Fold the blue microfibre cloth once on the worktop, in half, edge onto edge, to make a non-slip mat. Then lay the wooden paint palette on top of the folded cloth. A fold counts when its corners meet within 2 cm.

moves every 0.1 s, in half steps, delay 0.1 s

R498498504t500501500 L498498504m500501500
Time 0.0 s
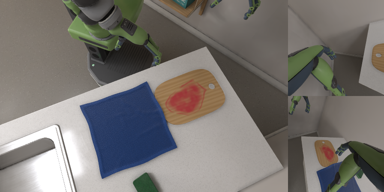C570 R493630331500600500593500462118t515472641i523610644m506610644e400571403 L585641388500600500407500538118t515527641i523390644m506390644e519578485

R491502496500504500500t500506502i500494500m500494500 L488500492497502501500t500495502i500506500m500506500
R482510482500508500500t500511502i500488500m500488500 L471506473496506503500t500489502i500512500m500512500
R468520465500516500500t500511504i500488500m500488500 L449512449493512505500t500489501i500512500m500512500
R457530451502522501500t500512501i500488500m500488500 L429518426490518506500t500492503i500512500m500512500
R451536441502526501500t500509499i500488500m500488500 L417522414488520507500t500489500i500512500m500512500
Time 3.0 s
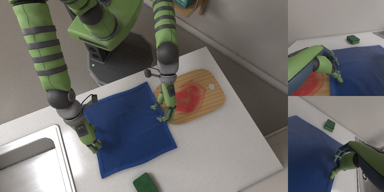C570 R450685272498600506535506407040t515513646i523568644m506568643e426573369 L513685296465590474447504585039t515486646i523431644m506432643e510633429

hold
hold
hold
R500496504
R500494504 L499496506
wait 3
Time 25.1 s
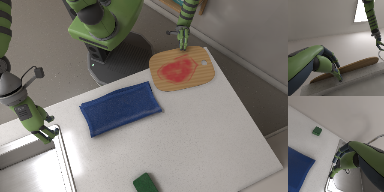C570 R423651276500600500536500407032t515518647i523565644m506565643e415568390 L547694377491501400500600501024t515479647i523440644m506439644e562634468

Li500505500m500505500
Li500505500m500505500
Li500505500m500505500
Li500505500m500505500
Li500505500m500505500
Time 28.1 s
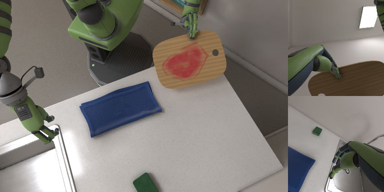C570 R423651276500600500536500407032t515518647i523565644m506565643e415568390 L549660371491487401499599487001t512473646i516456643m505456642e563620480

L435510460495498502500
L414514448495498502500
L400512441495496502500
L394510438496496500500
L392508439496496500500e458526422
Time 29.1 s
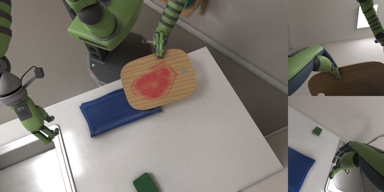C570 R423651276500600500536500407032t515518647i523565644m506565643e415568390 L511664347495482402499598482001t512473646i516456643m506456642e549631452

L388504442496496500500
L390504443
L390502443497496501500
L390504443
L390506443496496500500
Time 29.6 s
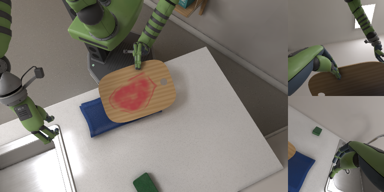C570 R423651276500600500536500407032t515518647i523565644m506565643e415568390 L488666335498481402499598481001t512473646i516456643m506456642e535639439

L394514444
L416542457t499477498
L446570474502500501500
L473580491513500502500
L488572501521502503500
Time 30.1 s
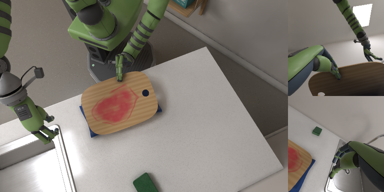C570 R423651276500600500536500407032t515518647i523565644m506565643e415568390 L473675327499481402499598481001t511472646i516456643m506456642e523650429

L495552506530502503500
L497538507534504503500
L498524508534504503500t500479498m500510494
L497518507531504504500
L497514505525502503500
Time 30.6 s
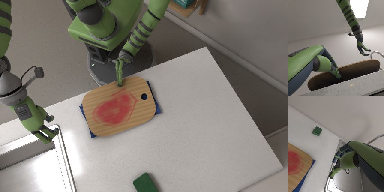C570 R423651276500600500536500407032t515518647i523565644m506565643e415568390 L472684327498501400496600501004t511472647i516453644m506453643e526647431

L497510505521502503500
L498506504
hold
hold
hold
L499500502512502497500t501482499i503517491m499510495
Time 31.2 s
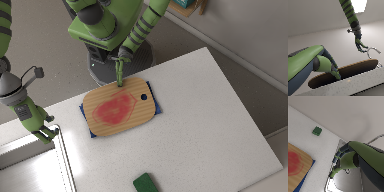C570 R423651276500600500536500407032t515518647i523565644m506565643e415568390 L472686328497508400495600508006t511474647i516453644m506452643e527645432

L499500502516502494500t500494500i502506498m500503499
L498500504520502494500t499500500i499500500m500500499
L500498504520502494500t499500500i497499500m500499500
L500496504520502494500t500499500i498499500m500499500
L501496507519500493500t500501500i499499499m500499499
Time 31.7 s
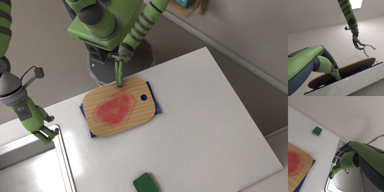C570 R422651276500600500536500407032t515518647i523565644m506565643e415568390 L472687328497519402499598519013t510477647i516449645m506449644e529639435

L499496515513500495500t502505500i500493499m500493499
L499496524t503513499i501488499m500488500
L500494533t504518498i503488499m501491499
L501494536t504520497i505489500m501491500
L499496539t503520497m501494500
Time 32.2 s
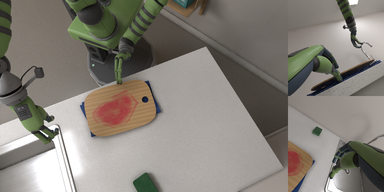C570 R423651276500600500536500407032t515518647i523565644m506565643e415568390 L472686332497525403501597525031t515482647i519435644m506436643e530634437

L500498542t502520496
L500500542t501520496i502499500m500498500
R499496502 L499500544t500519496
L500496547t499519495
L501490549t498519495
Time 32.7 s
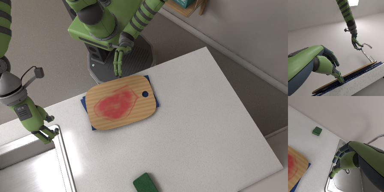C570 R422651276500600500536500407032t515518647i523565644m506565643e415568390 L472684340497525403501597525044t518491646i523432644m506431644e533631440

L502472552504504500500t497516495
L502446552504510500500t498499499
L502430552507514499500t498490501
L502424546509516500500t499488501
L503428539509514500500
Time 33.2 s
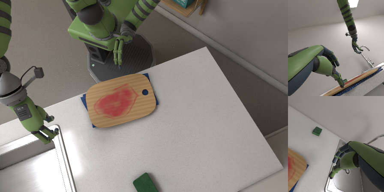C570 R423651276500600500536500407032t515518647i523565644m506565643e415568390 L473675350491529405503596529044t515490646i523432644m506431644e537619449

L502436532507514499500
L500448527507510499500t500499500
L501462521505508498500
L500476513
hold
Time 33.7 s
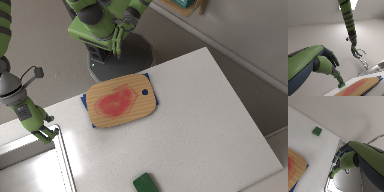C570 R422651276500600500536500407032t515518647i523565644m506565643e415568390 L473666355485533407506594533040t515486646i523432644m506431644e540608459

L498494504500502500500
hold
hold
hold
hold
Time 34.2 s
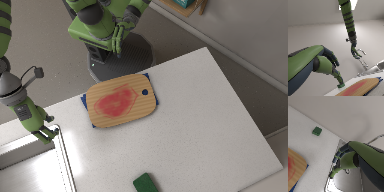C570 R423651276500600500536500407032t515518647i523565644m506565643e415568390 L473665355484534407506594533040t515486646i523432644m506431644e540608460

hold
hold
hold
hold
hold
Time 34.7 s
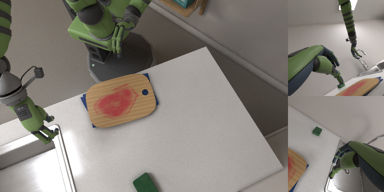C570 R423651276500600500536500407032t515518647i523565644m506565643e415568390 L473665355484534407506594533040t515486646i523432644m506431644e540608460

done
